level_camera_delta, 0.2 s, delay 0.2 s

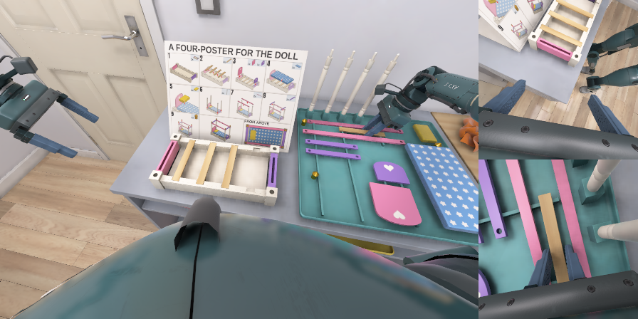R 461 472 494, -30 95 6, 20 0 98, 24. L -379 320 326, 57 82 3, 5 0 -100, 107. Base. Head -9 52. Camera 492, 0 79 61, 100 0 0

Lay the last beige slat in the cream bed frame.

R500500500500500500476 L500500500 B500500500
